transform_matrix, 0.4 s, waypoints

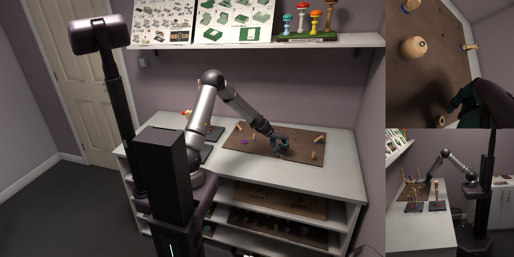R 517 -323 33, -30 -28 -91, 68 -73 0, 15, tips 15 25 124, 15 68 125, 6 44 74, -10 40 66, -21 39 59. Base. Camera -644 -398 859, 77 39 -50, 39 -91 -10
matrix: 0.667 0.681 -0.302 0.517 0.620 -0.732 -0.281 -0.323 -0.412 0.000 -0.911 0.033; gripper: 0.015; thumb: 0.015 0.025 0.124; index: 0.015 0.068 0.125; middle: 0.006 0.044 0.074; ring: -0.010 0.040 0.066; little: -0.021 0.039 0.059
base: 0.000 0.000 0.000

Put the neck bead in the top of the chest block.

matrix: 0.667 0.681 -0.302 0.518 0.624 -0.732 -0.274 -0.322 -0.408 -0.005 -0.913 0.023; thumb: 0.015 0.026 0.124; middle: 0.006 0.044 0.075
